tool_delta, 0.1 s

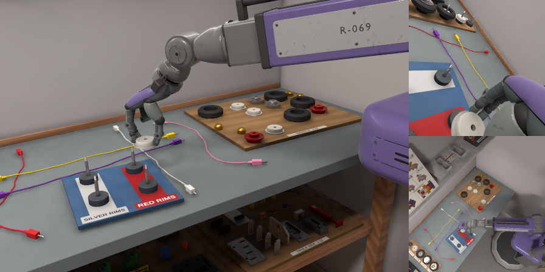R -146 344 861, 0 100 0, -89 0 46, 39, tips 15 18 122, 24 72 123, 6 72 123, -8 29 64, -17 31 56. Base. Camera 447, -1 37 93, 100 3 0

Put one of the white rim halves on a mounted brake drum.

R556507497500501497485t501514497i499494499m500495499r500500499l500500501
